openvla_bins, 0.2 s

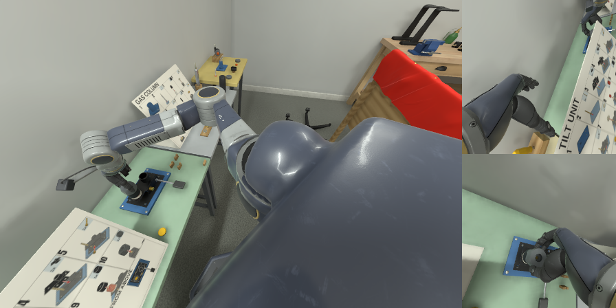R -378 119 561, 21 72 66, -83 -22 50, 39, tips 15 19 124, 24 72 125, 6 74 125, -10 43 56, -22 42 50. L -484 328 117, 0 64 77, 61 61 -51, 96, tips 15 12 123, 21 -106 124, 4 -106 125, -13 -107 122, -28 -104 102. Base. Head -57 50. Camera 626, 0 -64 -77

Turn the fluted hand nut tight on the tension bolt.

129 128 129 128 133 133 64 128 128 128 128 128 128 128 128 128 128 128 128 128 128 128 128 128 128 128 128 128 255 128 128 128 128 128 128 128 128 128 128 128 128 128 128 128 128 128 128 128 128
